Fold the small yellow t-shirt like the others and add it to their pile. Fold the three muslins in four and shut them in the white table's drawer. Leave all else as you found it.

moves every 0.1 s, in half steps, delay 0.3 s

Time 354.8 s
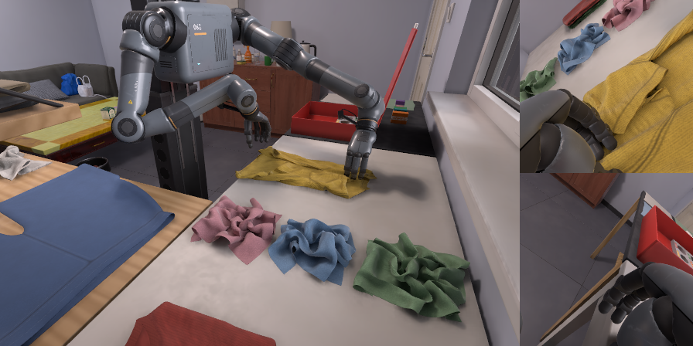C528 R501595491500600500546500589047t517515623i526579624m506579625r485579621e409569450 L580604445500600500541500591020t517471623i525434624m506435624r486439621e533524522

R501490497
R501490497
R502490496501502502500
R502490496
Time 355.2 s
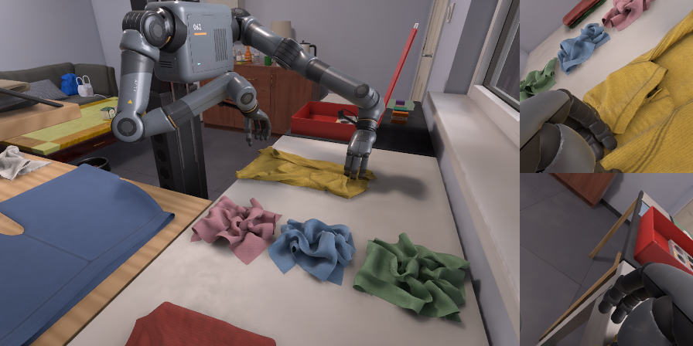C528 R501593490500600500547500588047t517515623i526579624m506579625r485579621e410568449 L580604445500600500541500591020t517471623i525434624m506435624r486439621e533524522

R501490497500502500500
R501492497
hold
hold
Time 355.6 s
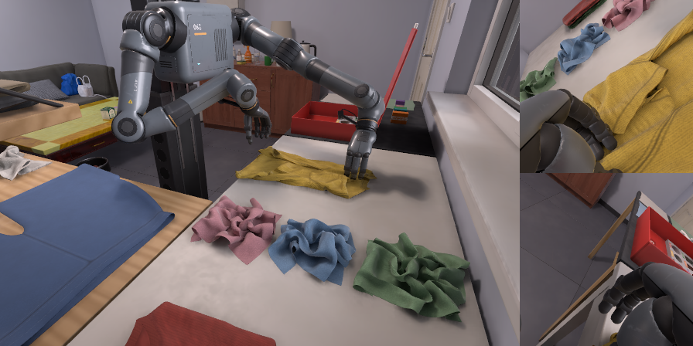C528 R501591490500600500548500588047t517515623i526579624m506579625r485579621e410568449 L580604445500600500541500591020t517471623i525434624m506435624r486439621e533524522

R521504499500498500500t500501500i500499500m500498500r500498500
R540508501500496500500t500505500i500495500m500495500r500495500
R549508501500494500500m500495500r500495500 L501508502
R549508501500494500500t500504500i500496500m500495500r500495500
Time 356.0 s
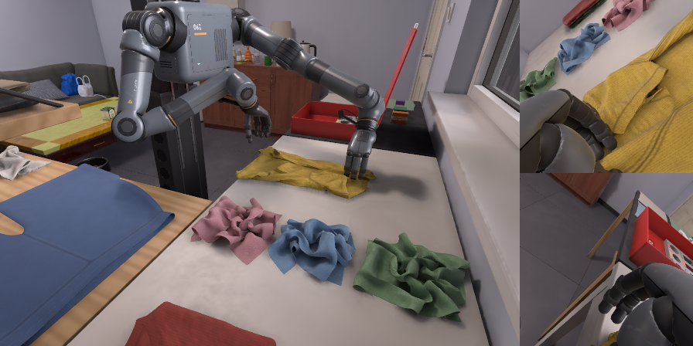C528 R503591489500600500548500588046t517516623i526579624m506578625r485579621e412568448 L580604445500600500541500591020t517471623i525434624m506435624r486439621e533524522

R547508500500496500500t500503500i500496500m500495500r500495500e549504503
R544510499500496500500t500503500i500496500m500495500r500495500e544504506
R528516500t500503500i500496500
R510522501t500504500i500497500
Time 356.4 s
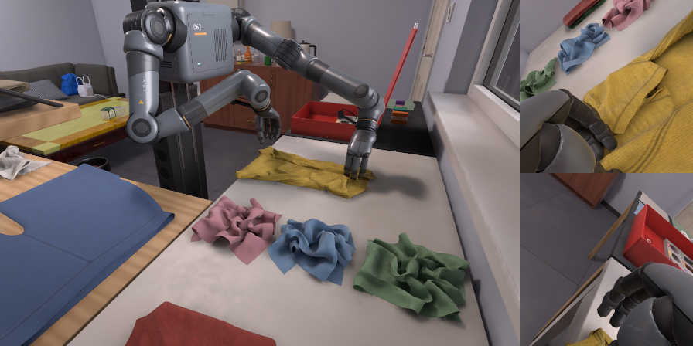C528 R513592490500600500544500590035t517520623i526573624m506572625r485572621e423569448 L580604445500600500541500591020t517471623i525434624m506435624r486439621e533525523

R501526502t501508499i500496500m500498500
R501526502t500501500i500499500m500500501
R503526501t500506499i500497499m500498499
R503524501t499498501i500501501m500501500
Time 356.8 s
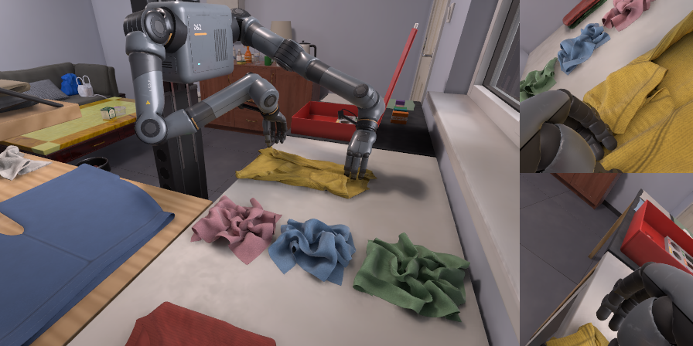C528 R517597490500600500543500590026t517525623i526569624m506568625r485569621e426570449 L580604445500600500541500591020t517471623i525434624m506435624r486439621e534525523

R500516500i500501501
hold
hold
R502500499
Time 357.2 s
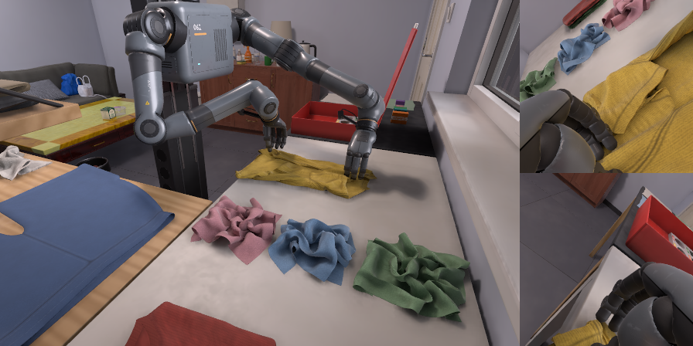C528 R517601490500600500543500590025t517526624i525568625m506568625r485569621e425570449 L580604445500600500541500591020t517471623i525434624m506435624r486439621e534525523

hold
hold
R502500499
hold
R502500499
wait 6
R502502499
hold
R502504499
R500504500
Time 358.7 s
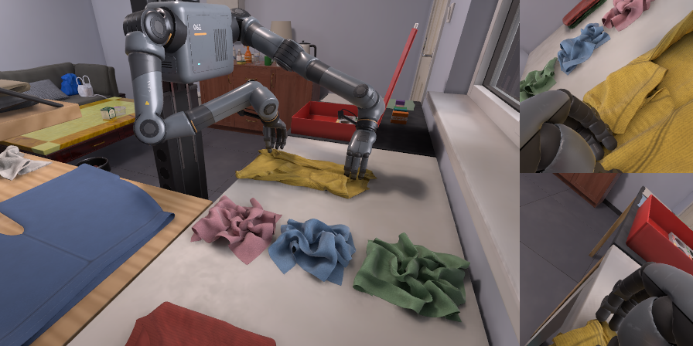C528 R517602490500600500543500590027t516525624i525569625m506569625r485569621e425570449 L580604445500600500541500591020t517471623i525434624m506435624r486439621e534525523

R500504500
R502504499
R502506499
hold
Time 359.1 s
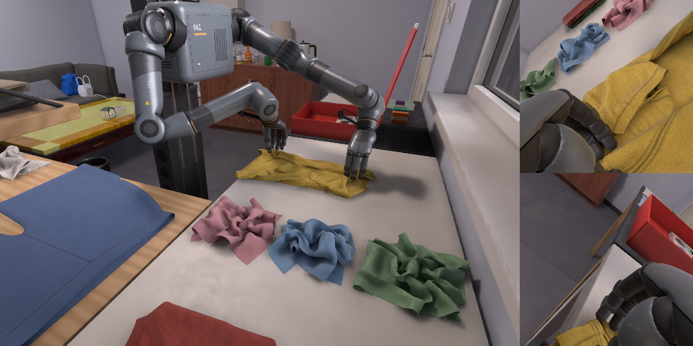C528 R517602490500600500543500590026t516525624i525569625m506569625r485569621e425570449 L580604445500600500541500591020t517471623i525434624m506435624r486439621e534525523

R500504500t501499500
R500504500t501501500i500498500m500498500r500498500
R502504499
R502504499t500503500i500497500m500498500r500497500
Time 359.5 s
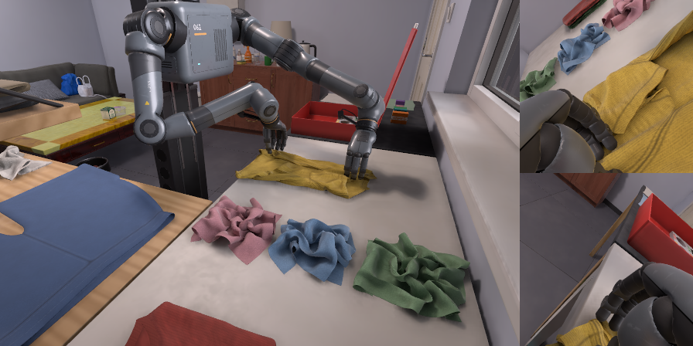C528 R517603490500600500543500590027t516525624i525569625m506569625r485569621e425570449 L580604445500600500541500591020t517471623i525434624m506435624r486439621e534525523

Rt500509498i500494498m500498499r501493500
Rt501517495i499490497m500495498
Rt502518494i499490497m500495498r500495500
R500504500t501510497i500495499m500497499
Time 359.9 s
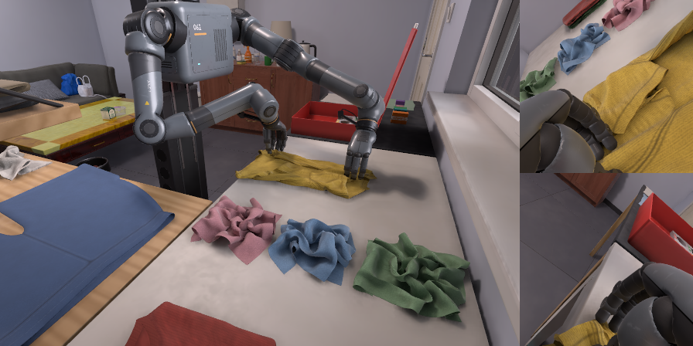C528 R517603490500600500543500590021t517528624i525565625m506566625r486565621e425570449 L580604445500600500541500591020t517471623i525434624m506435624r486439621e534525523

Rt500500501i500499500m500499500r500498500
R502504499t500497502i500501501m500500501
Rt500496502r500498500
Rt500496502r500498500
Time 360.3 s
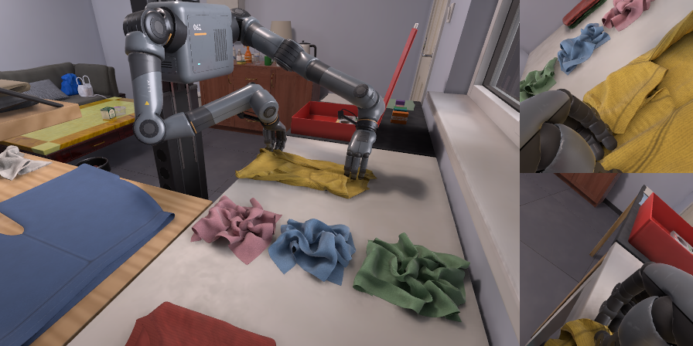C528 R517604490500600500543500590004t517540620i525558623m506563623r486560621e425570449 L580604445500600500541500591020t517471623i525434624m506435624r486439621e534525523

R502502499m500499500r500498500
R502504499t500497501r500498500
hold
Rt499497501i500501501
Rm500500501
Rt499497501
Rt500496501r500501500
Rt500495501i500502500m500501500r500504500
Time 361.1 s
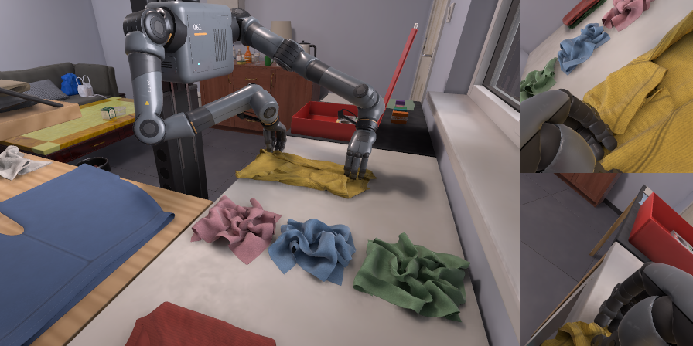C528 R518604490500600500543500590009t517536623i525560625m506562625r487557621e425570449 L580604445500600500540500591020t517471623i525434624m506435624r486439621e534525523

Rt500494501i500503500m500502500r499507500
hold
Rt499495501
Rt499496501i500499500m500499500r500499500
Rr500499500
Rt500499501i500498500m500498500r500497500
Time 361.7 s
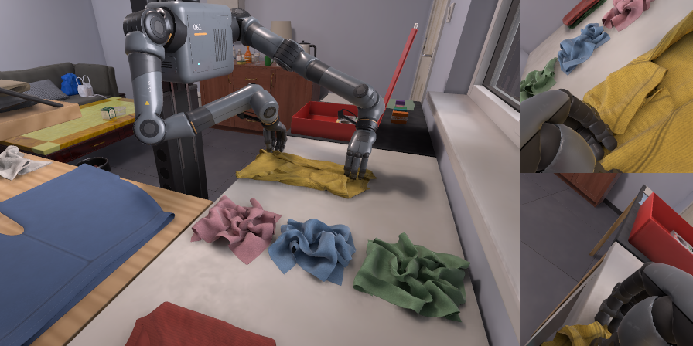C528 R518604490500600500543500590013t517533623i525562625m506562624r486562621e425570449 L580604445500600500540500591020t517471623i525434624m506435624r486439621e534525523

Rt500503499i500498499m500499500r500495500
Rt501514496i499492498m500497499r500495500
Rt502522492i499488496m500494498r500496500
Rt503521492i499488496
R500502500t503522490i499487495m500492497r500498500
Rt503520491
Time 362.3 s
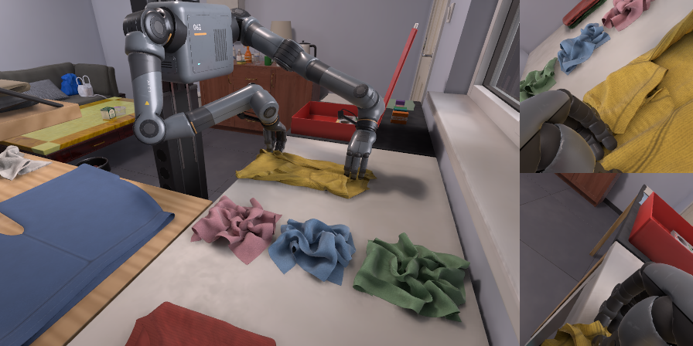C528 R518604490500600500543500590002t517541621i524558624m506560624r487557621e425570449 L580604445500600500541500591020t517471623i525434624m506435624r486439621e534525523

Rt503518492i499488495m500493497
R502504499t502515494i499489496m500494498r500499500
Rt502512495i499491497m500495498r500499500
Rt501509497i499492498m500495499
Rt501507498i499494498m500496499
Rt501509497i499493498r500499500
Rt502515494i499490496m500494498
Rt502518492i499488495m500493497
Rt504528486i499482492m500490496
R500502500t505529484i498481491m500489495
Rt505530484r500499499
R502504499
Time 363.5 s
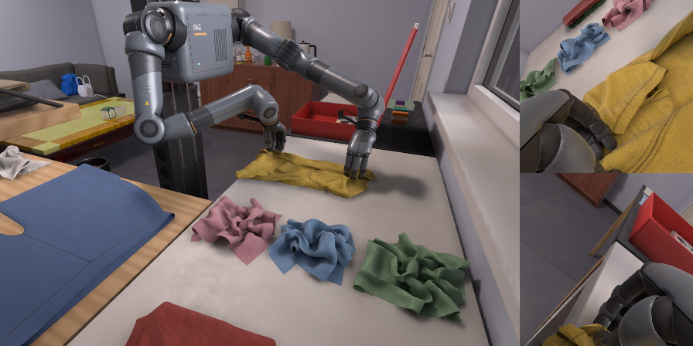C528 R517604490500600500543500590000t517542622i524557624m506559624r487554621e425570449 L580604445500600500540500591020t517471623i525434624m506435624r486439621e534525523

Ri498480491r500499500
hold
hold
Rm500488495r500499500
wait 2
R498488497502500499500t505530484 Le494494490
R495474491505500497500
R494468490508500498500i498479491
R492468491506498499500
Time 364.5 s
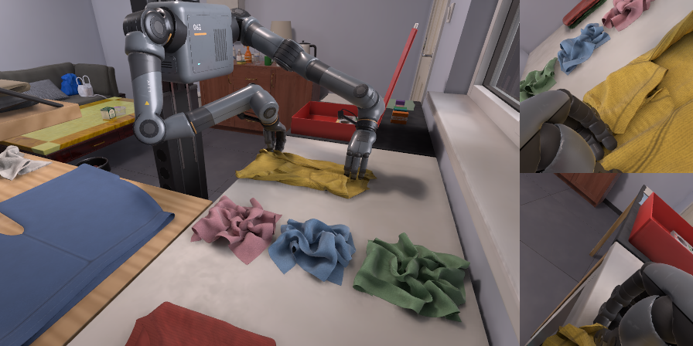C528 R517603490500600501543499590000t517543622i524558624m506558624r487552621e424570449 L580604445500600500541500591020t517471623i525434624m506435624r486439621e533525522

R487480487506494499500r500499500
R483494480508492498500t505529484m500489495
R482502478508490498500i498479490
R482502478508490498500
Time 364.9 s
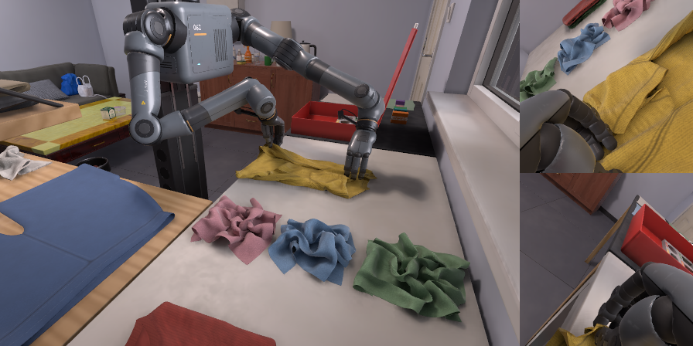C528 R515597488502600505541494591000t516544621i524557625m506558624r487552621e422569447 L580604445500600500541500591020t517471623i525434624m506435624r486439621e533524522

R480502479506490499500 Le502508508
R480502479506490499500
R484506482506492499500 L499508503e504510511
R486510485504492500500
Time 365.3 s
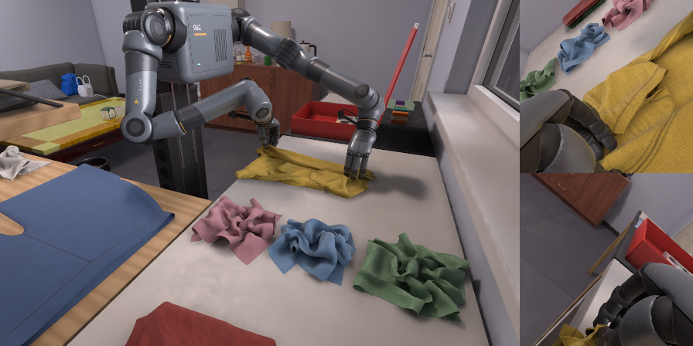C528 R511597483504599511534488593000t516544621i524557625m506558624r487551621e417568445 L580604445500600500541500591020t517471623i525434624m506435624r486439621e533525522

R490512487503492498500
R491512489503494498500
R493508492503496501500
hold
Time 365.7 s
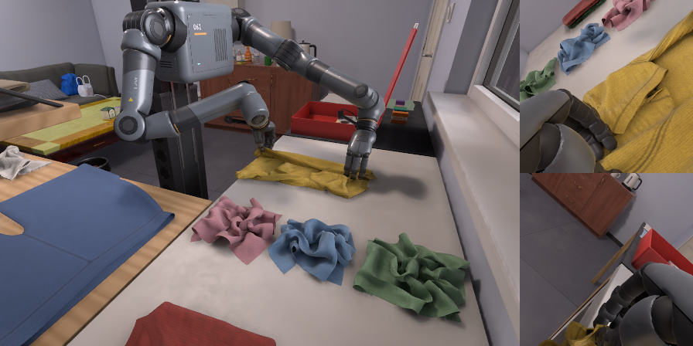C528 R507599480505599515528484595000t516544621i524557625m506558624r487551621e415566444 L580604445500600500541500591020t517471623i525434624m506435624r486439621e534525524

hold
hold
hold
R500502500t505526487i498481492
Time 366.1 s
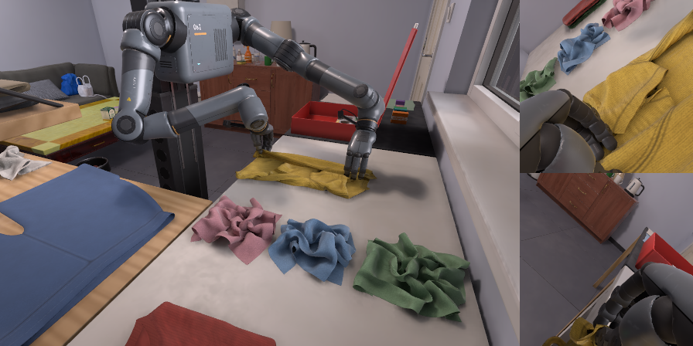C528 R506599479504599517526483595000t516544621i524557625m506558624r487551621e414566443 L580604445500600500541500591020t517471623i525434624m506435624r486439621e534525524

R500504500t503513495i499489496m500494498r500504500
Rt501495501i500500499m500501500r499508500
R503504501t500491502i500502500
Rt501485502i501507500m500506500r499509500
R500502500t500490501i500504500m500503500r500503500
R500504500t500491500i501507500m500507500r499506500
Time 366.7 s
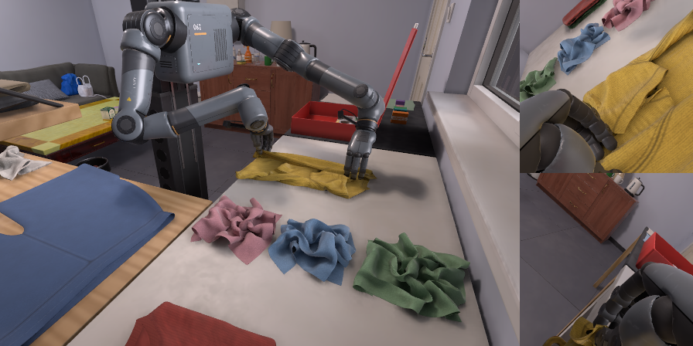C528 R506600479504599517526483595000t516541622i524557624m506558625r487557621e414566443 L580604445500600500541500591020t517471623i525434624m506435624r486439621e534525524

R502502499t500499500i500502500m500502500r500502500
R500492496t500497500i500504500m500504500r500505500
R499482494m500503500
R498478492i500503500r500503500
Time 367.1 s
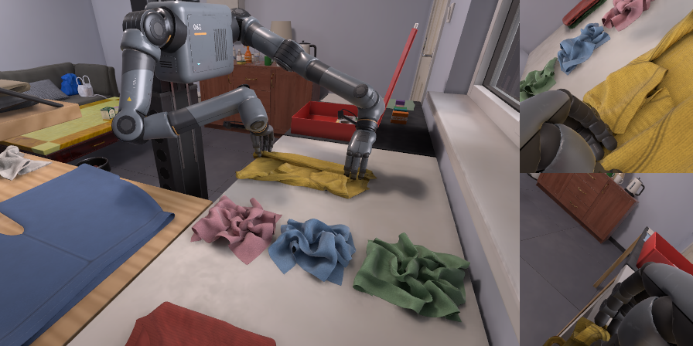C528 R506601479504599517526483595019t517528623i525564624m506564624r486564621e414566444 L580604445500600500541500591020t517471623i525434624m506435624r486439621e534525524

R498476492t500498500m500502500r500502500e498500501
R498476492e498502501
R499480494e500500496
R500488496 Le501504502
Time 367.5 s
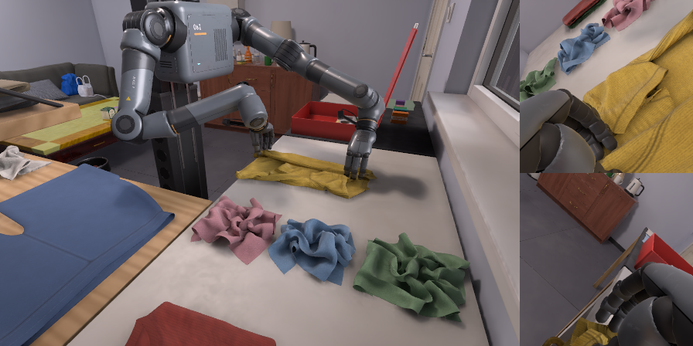C528 R506597478504599517526483595024t517527623i525567624m506567624r486567621e414566443 L580604445500600500541500591020t517471623i525434624m506435624r486439621e534525524

Lm500500501
hold
hold
R497498479500504500500t500499500i500501500m500501500r500501500 L499494503e520530541
